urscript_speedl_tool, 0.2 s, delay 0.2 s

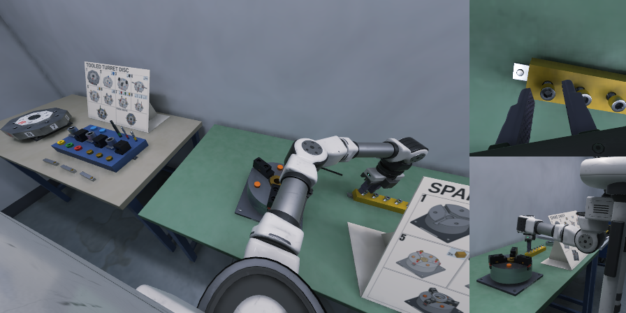R 549 553 370, 1 100 0, 100 -1 7, 32. Base. Camera 613, 0 70 72, 100 0 0

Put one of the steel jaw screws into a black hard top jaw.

speedl(in_tool([0.000, 0.000, 0.000, 0.00, 0.00, 0.00]), a=5)
rq_move(255)
set_base([0.000, 0.000, 0.00])
